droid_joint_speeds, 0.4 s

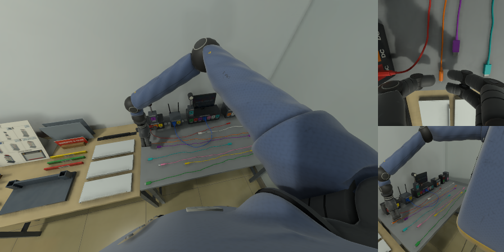R joints 92 -1 -123 88 -55 3 5, 698 170 826, 0 3 -100, -99 11 0, 22, tips 0 -23 159, 15 22 160, -15 21 160. Torso joints 810. Base. Head -12 50. Camera 134 -18 1620, 62 -13 -77, -21 -98 0

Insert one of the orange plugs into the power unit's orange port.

[-0.10, 0.01, -0.07, -0.01, 0.14, -0.19, -0.10, 0.86, 0.000, 0.006, 0.001, 0.000, -0.007, 0.000, 0.000, -0.005, 0.000, 0.002, 0.000, 0.000, 0.000, 0.00, 0.00]
